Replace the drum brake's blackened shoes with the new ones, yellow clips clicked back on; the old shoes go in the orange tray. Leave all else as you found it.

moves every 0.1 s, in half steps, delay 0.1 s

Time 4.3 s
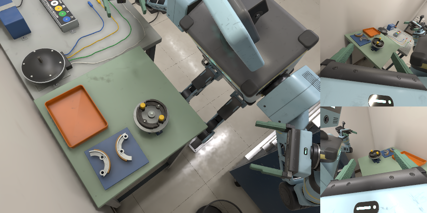C565 R484654404527507404404494473110e501711491 L574652293409530527527495596110e638710266

hold
R500496500 L502496501
R500484500e497490493 L503482499e523480505
R502468501e496478491 L501468498e566456515
R502456501499500502500e494466491 L500458500499500502500e572440516
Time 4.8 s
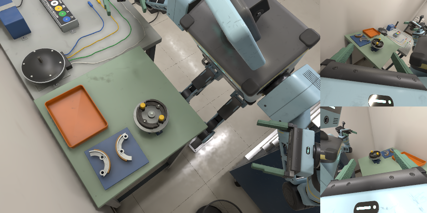C565 R484651404527507404404494473110e501710490 L574649293409530528527495596110e641708266

R502446501e489456495 L501448503e546434505
R502502504e502502501 L500498504
hold
R502500501500500500500
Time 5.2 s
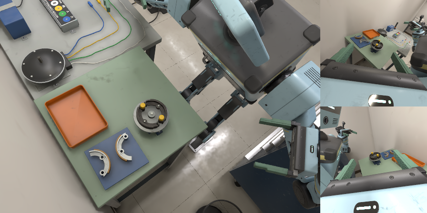C565 R484648404527507404404493473110e500707489 L574646294408529528527495596110e647703268

hold
hold
R491508480506502501500 L481500505498502496500
R479516457512502503500 L458502512495504492500
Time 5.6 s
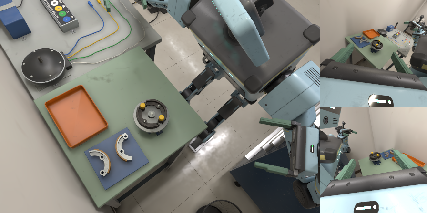C565 R483649402526509404404494473110e499706490 L572646294409530528528495596110e648701267

R470524437517502503500 L437506518496504488500
R465528427520504503500 L425510522494504487500
R468526438518504502500 L434510516493504489500
R477518458513504501500 L456508511495502492500
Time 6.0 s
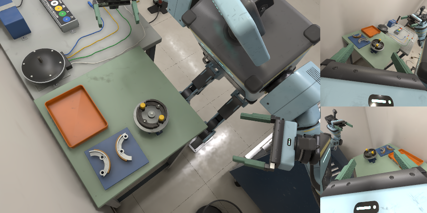C565 R476654388524522406404495474110e491691493 L558648298413540529531497595110e653683261

R485512467511504502500 L468504511498502496500
R487512468511502502500 L469502512498502496500e511440493
R487512468509502501500 L470504507498502496500e495448492
R486512470509502501496e489424507 L468504506498502496500e474472484
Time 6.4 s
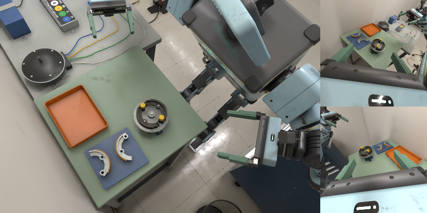C565 R473657381522530407403497475110e487677494 L551650300416544530532497595110e655670259

R487512476508502502500e489440503 L472504507498502496500e459494482
R489508479506502501500e486474489 L477502507498502496500e453508481
R491508480506502501500e480500479 L480504506499500494500e452514482
R492508479506500501500e476518471 L480504506
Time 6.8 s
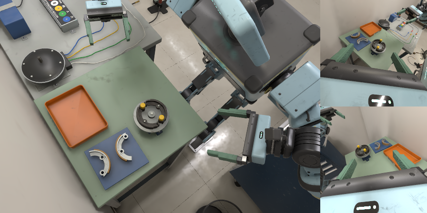C565 R471659376521535409403497477106e485670494 L546650301417547530533498594110e648670256

R492510479506500501500e474530465 L480504506499502497500
R494510480506502501500e477530465 L480504506498502496500
R494508480507502500500e479526466 L480504506498502496500
R492508479507502500500e479522466 L481502507498502496500
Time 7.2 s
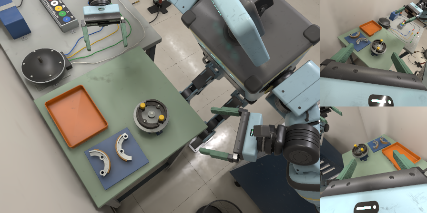C565 R469661371520540411403498477106e478676485 L541651303419550530534498594110e636672253

R492508479506502501500e480520467 L481504505
R490516466512502503493e472520450 L466506510499502494500
R482532437523504505500 L437512522496504488500
R483544417532506505478 L415518532493506484500
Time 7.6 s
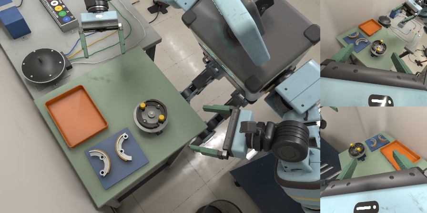C565 R467664365518547414402498479099e474679478 L535652305421554531536498593110e628673252

R496550418535506505500 L408522535492506483500
R524548437535506505472 L413520538492504486500
R556546466532506505500 L417520540492504486500
R570540489526506507476 L417524543492506486500
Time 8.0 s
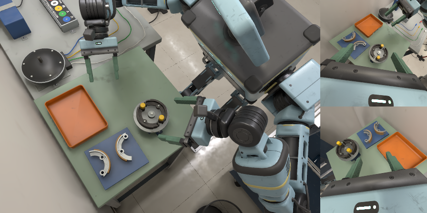C565 R471676349512570430401500483057e464679452 L513658314431566530540499592110e594669255

R560526506517504503500 L420526547494506487500
R540514511 L423528549494504487500
R519504507503500499500 L427528554495504490500
L438526551495504492500
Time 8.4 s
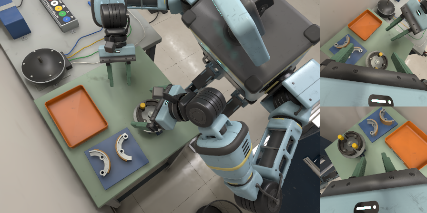C565 R480680350510576435401500485045e464679449 L498663323439573530543500590110e579667262

R500500500 L457520539497502493500
L475510525
L491502511
L499500502500500500500
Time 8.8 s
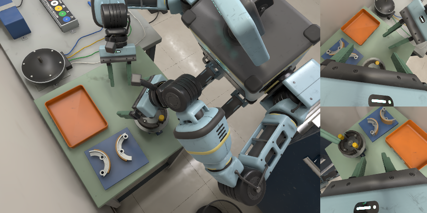C565 R480680350510576436401500485045e464679449 L490666331442576529545500590110e568665269

hold
hold
B497501500
B486506500
B474511500
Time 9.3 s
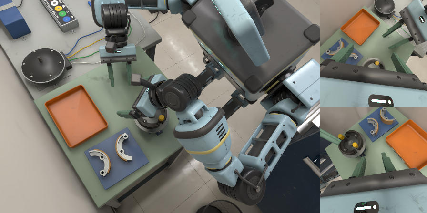C565 R481680350510576436401500485045e464679450 L490667331442576529545500590110e568665269

B468513500
B474510500
B487505500
hold
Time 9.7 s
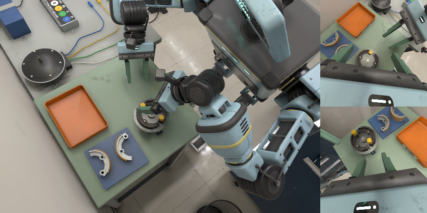C565 R495679354510576436401499485045e477679453 L504666335442576529545500590110e582665273

hold
hold
hold
hold
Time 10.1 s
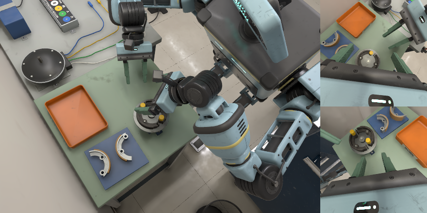C565 R493680353510576436401500485045e477679453 L503666334442576529544500590110e581665273

hold
hold
hold
L500516500
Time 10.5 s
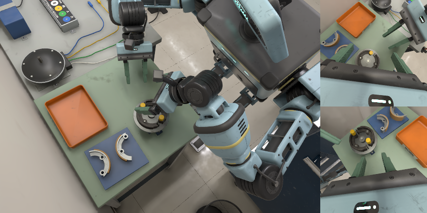C565 R493680353510576436401500485045e477679453 L503666334442576529544500590110e581665273

L500532500
L500534500
L499528502
L499518502
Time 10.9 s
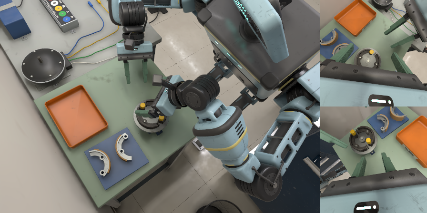C565 R493680353510576436401500485045e477679453 L503672335442576529544500590110e582669272

hold
L500502500
hold
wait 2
L494520501500500500460
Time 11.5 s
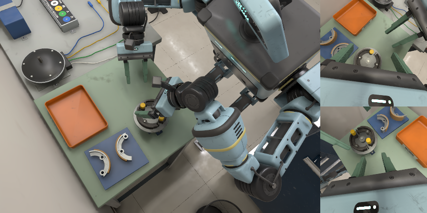C565 R493680353510576436401500485045e477679453 L503674335442576529545500590110e582670272

L490540505500500500460
L484552507500500500460
L484554507500500500460
L490544505500500500461
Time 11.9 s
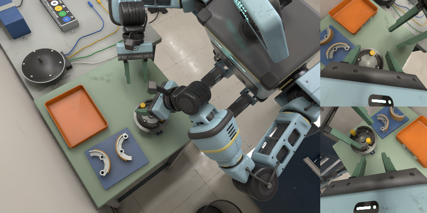C565 R493680353510576436401500485045e477679453 L500684336442576529545500590059e582676273

L496530502
L500518500
L501514498
hold
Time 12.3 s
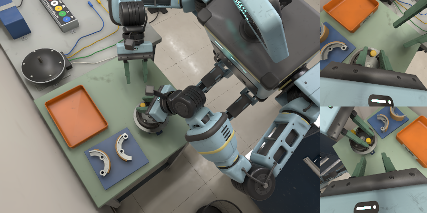C565 R493680353510576436401500485045e477679453 L499689336442576529545500590034e583679273

L500502500
L500500500500500500466
hold
hold
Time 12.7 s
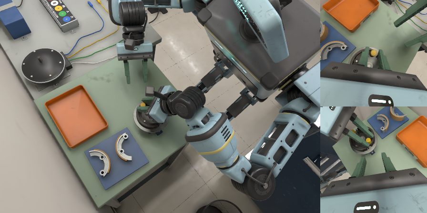C565 R493680353510576436401500485045e477679453 L499690336442576529545500589018e583680273

hold
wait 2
L500488500
L500476500
L500462500
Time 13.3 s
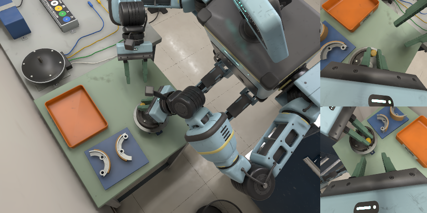C565 R493680353510576436401500485045e477679453 L499688336443577529545499589017e583678273

L504460498
L511462490
L521458478
L542470458
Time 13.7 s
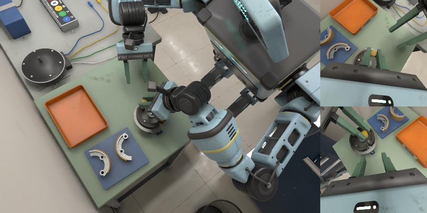C565 R493680353510576436401500485045e477679453 L501680335442576529544500590017e582675273

R500500496 L560488441
R502498473 L567498436500500500500
R504496448 L564500438
R504494420 L549502450
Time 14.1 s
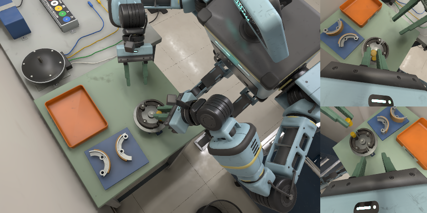C565 R493680349510576436401500485045e476679450 L514677322442576529544500590017e594674265

R505492404 L533502466
R505494419 L516502482
R502496443
R501496472 L501498503
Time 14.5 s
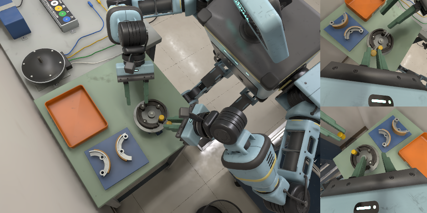C565 R494678331510576436401500484045e475678432 L520677315442576529544500590017e604675261

R501498491
hold
hold
hold
R499516497500502500476
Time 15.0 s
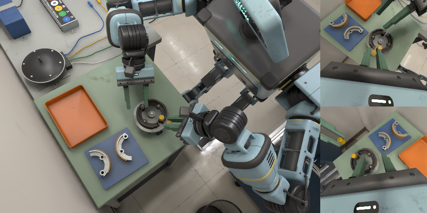C565 R494678329510576436401500485045e476677428 L520677316442576529544500590017e604675261

R501532491
R503542488498502499500
R503544488
R501538494
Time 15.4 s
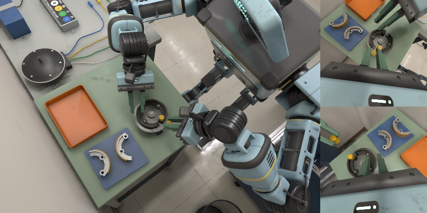C565 R495685327509576435401501486021e476680428 L520677316442576529544500590017e604675261

R499526497
R500518500
R500514500
hold
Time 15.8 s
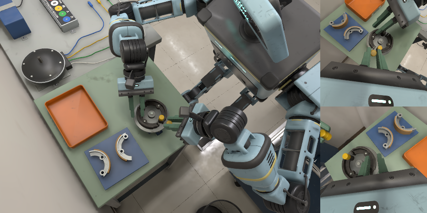C565 R495691326509576435401500486021e477684429 L520677316442576529544500590017e604675261

R500504500
R500502500499500502478
hold
hold
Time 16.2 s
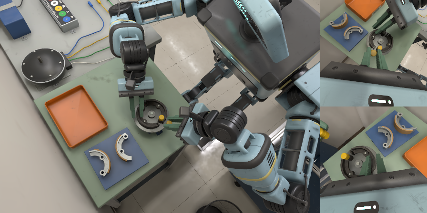C565 R495692326509575435401500486009e478685429 L520677316442576529544500590017e604675261

hold
hold
hold
R500486500
R500470500
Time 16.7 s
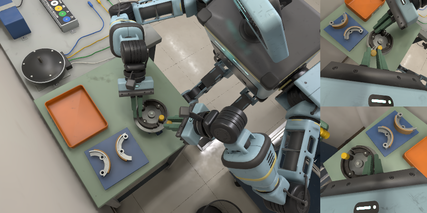C565 R495691326509575435401500486006e477684429 L520677316442576529544500590017e604675261

R500460500 L500500500
R494460501
R469470505501504498500
R438484509500510500500
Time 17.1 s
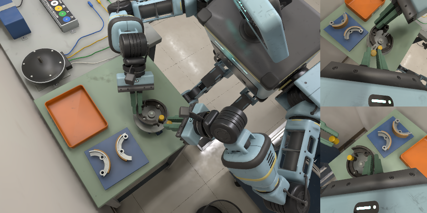C565 R492683327508576435401500487006e476680428 L520677316442576529544500590017e604675261

R417502513500512500500
R407514514500514500500
R403522513500516500500
R402524515500516500500
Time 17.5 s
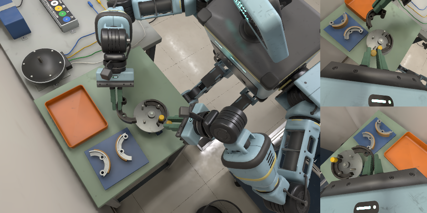C565 R475684330503576435400500496006e476680432 L520677316442576529544500590017e604675261

R403524516499514502500
R405522514499514502500
R405522514500516500500
R403524513500516500500
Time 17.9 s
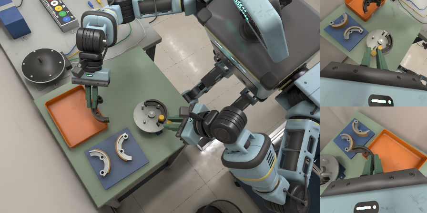C565 R454690333495575435400500507006e476681436 L520677316442576529544500590017e604675261

R405522514500514500500
R412520514499514502500
R432516512499510502500
R454510507500508500500
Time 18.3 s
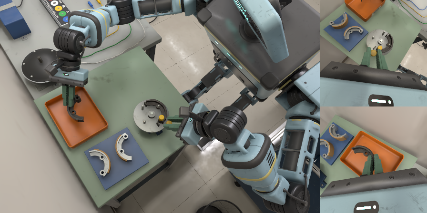C565 R432695337488575435402500518006e476680434 L520677316442576529544500590017e604675261

R475504503
hold
hold
hold
hold
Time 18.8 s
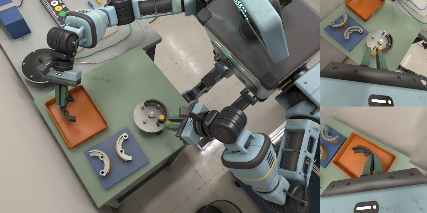C565 R429696337487575436402500520006e476680433 L520677316442576529544500590017e604675261

R502516501502498501500
R503534499
R503540499500498500500
R500534500
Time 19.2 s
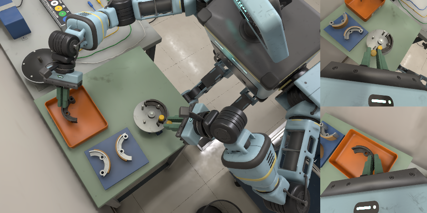C565 R429702337487576436402500519006e476682434 L520677316442576529544500590017e604675261

R500526500
R500518500
R500510500
hold
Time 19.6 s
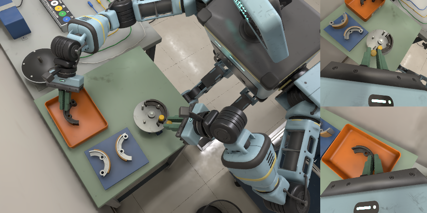C565 R429706337488576436402500519006e477684434 L520677316442576529544500590017e604675261

hold
R500502500502500501516
hold
R500502500501500498500
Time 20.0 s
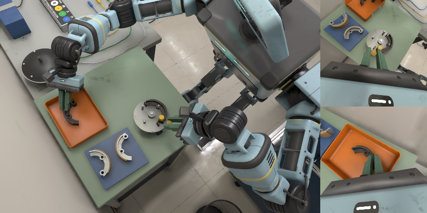C565 R429706337487576436402499519014e477684434 L520677316442576529544500590017e604675261

hold
R504490498
R508472495
R524458484500496500504
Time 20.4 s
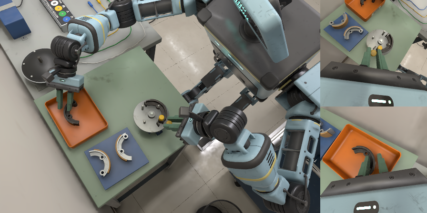C565 R430704337488576436402500519022e477684434 L520677316442576529544500590017e604675261

R550456468500494500500
R568464455500492500504
R575478450500490500500
R579488448500490500505
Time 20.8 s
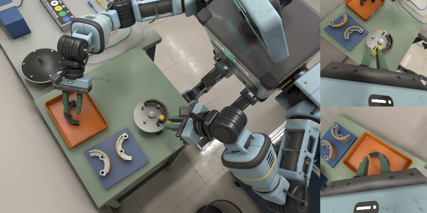C565 R441696329491576436401500514030e476681430 L520677316442576529544500590017e604675261

R582488447500490500500
R583490445500490500504
R579492448500490500500
R579492448500490500505
